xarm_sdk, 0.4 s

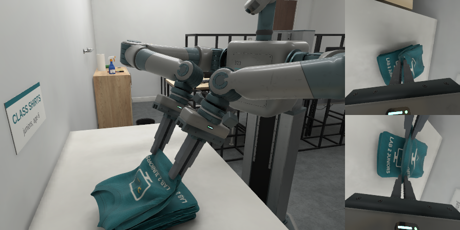R 604 31 155, 49 -1 -87, 86 -17 48, 8. L 634 172 156, 45 -19 -87, 86 -18 48, 8. Base. Camera 946 581 489, -56 -76 -32, -81 59 0
right.set_servo_cartesian([603.6, 31.3, 155.1, 151.2, -4.3, 81.3])
right.set_gripper_position(51)
left.set_servo_cartesian([634.0, 171.8, 156.1, 151.3, 4.8, 75.9])
left.set_gripper_position(51)
base.move(0.0, 0.0, 0.0)

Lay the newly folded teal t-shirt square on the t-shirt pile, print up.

right.set_servo_cartesian([576.7, 36.4, 128.5, 150.0, -4.1, 81.4])
right.set_gripper_position(36)
left.set_servo_cartesian([606.8, 177.4, 129.5, 149.6, 4.9, 75.8])
left.set_gripper_position(32)
base.move(-0.1, -0.1, 0.0)
